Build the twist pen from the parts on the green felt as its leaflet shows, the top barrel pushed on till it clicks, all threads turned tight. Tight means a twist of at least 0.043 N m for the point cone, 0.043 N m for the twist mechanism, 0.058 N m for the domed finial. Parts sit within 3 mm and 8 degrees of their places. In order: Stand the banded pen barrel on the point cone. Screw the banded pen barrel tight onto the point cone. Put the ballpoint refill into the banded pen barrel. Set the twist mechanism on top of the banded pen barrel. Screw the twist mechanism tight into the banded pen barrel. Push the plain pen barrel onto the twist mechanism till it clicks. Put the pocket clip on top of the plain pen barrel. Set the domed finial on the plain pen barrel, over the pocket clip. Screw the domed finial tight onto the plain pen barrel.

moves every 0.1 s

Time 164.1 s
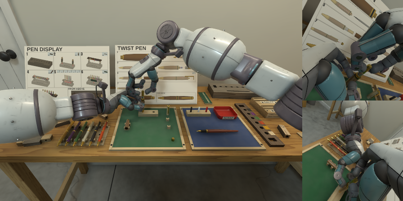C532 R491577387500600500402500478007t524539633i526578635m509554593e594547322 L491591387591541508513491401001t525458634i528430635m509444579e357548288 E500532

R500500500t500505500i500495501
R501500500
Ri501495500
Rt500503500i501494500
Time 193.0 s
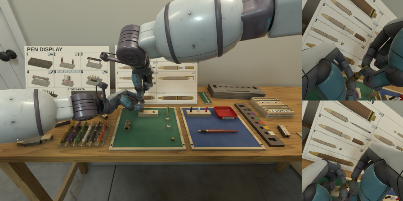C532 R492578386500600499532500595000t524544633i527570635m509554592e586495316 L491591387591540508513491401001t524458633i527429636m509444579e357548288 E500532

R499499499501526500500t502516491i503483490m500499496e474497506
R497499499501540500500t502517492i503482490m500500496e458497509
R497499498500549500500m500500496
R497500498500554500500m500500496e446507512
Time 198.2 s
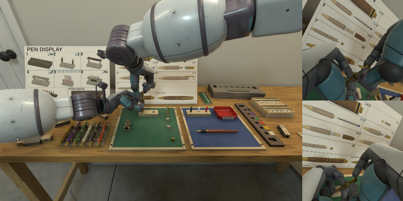C532 R492578386500600500555500584007t524538634i527578636m509554593e579495318 L491591387591541508513491401001t524458634i527429636m509444579e357547288 E500532

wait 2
Rt500503500i500496500
Rt500505500i500495500
Ri500494500
Rt500503500i501494500
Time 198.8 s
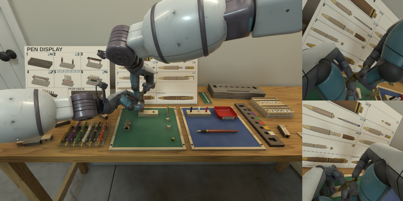C532 R492578386500600500555500584001t524543634i527573636m509554593e579495318 L491591387591541508513491401001t524458634i527429636m509444579e357547288 E500532

Rt500503500i501494500
Rt500499499i500499499
Rt501505497i501494496m500500499
R499500500t502512493i503488492m500500496
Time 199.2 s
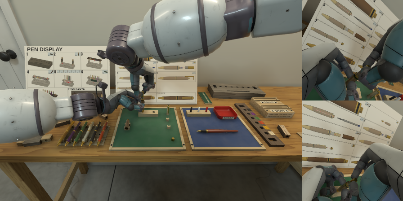C532 R492578386500600500555500584000t524543633i527570635m509554592e579495318 L491591387591541508513491401001t524458634i527429636m509444579e357548288 E500532

Rt502517491i503484490
Rm500500496
Rt502517492i501483490m500500496
Rm500500496
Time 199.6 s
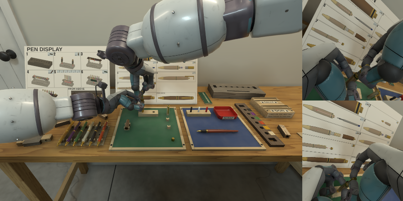C532 R492578386500600500555500584000t525545632i531570635m509554587e579495317 L491591388591541508513491401001t525458634i527429635m509444579e357547288 E500532

Ri500482490m500500496 Lt504482491
Rm500500496
hold
Rm500500496
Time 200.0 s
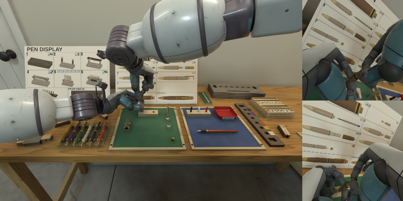C532 R492578386500600500555500584000t524545633i529570636m509554582e579495317 L491591388591541508513491401001t525458634i527429635m509444579e357547288 E500532

R500499499500505500500
R500500499500515500500e485497502
R499500499500526500500i502482489m500502499
R498500498499536500500
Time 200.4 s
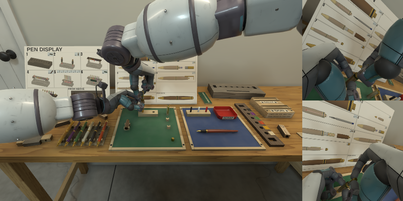C532 R492578386500600501569499572000t523545633i529570636m509555579e573495318 L491591388591541508513491401001t524458633i527429636m509444579e357547288 E500532

R498500499499541500500e462509509
R498500499499543500500
R498500499499540500500e464510507
R498500498499534500500t507516491
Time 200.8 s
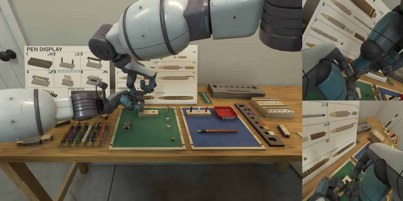C532 R492578386499600501597501525000t521546633i528569636m509556579e560499322 L491591387591541508513491401000t524457632i527429636m509444579e357547288 E500532

R498499499499524499500
Lt505483494
R499500500500504500500
hold
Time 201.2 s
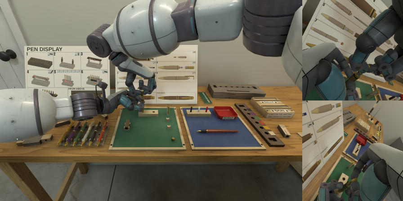C532 R491578386500600500600500504000t521546633i528569636m509556579e555501323 L491591387591540508513491401000t524457632i527429636m509444579e357547288 E500532

hold
hold
R499498500t507513494i502487492
R500495500t502504498i500495497
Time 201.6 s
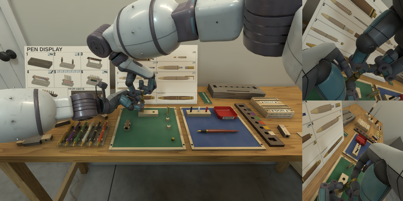C532 R491578386500600501600500504000t521546633i529569636m509556579e555501323 L491591387591540508513491401000t524457632i527429636m509444579e357547288 E500532

R500492500t499500500i499500500
R500489500t499499500i498501500
R499487499i500501500
R500490500t500499499i500501499
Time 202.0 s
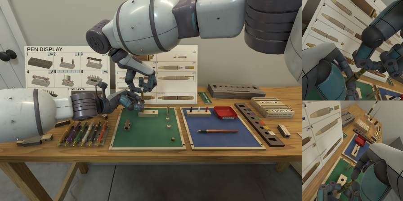C532 R491575385500600501600500504000t520545633i528570636m509556579e555500322 L491591387591540508513491401000t524457633i527429636m509444579e357547288 E500532

R500493500t501496500i499505500m500499505
R500495500t503493500i499508499m500500507
R500496500i498507500m500500507
Rt503497501m500500507
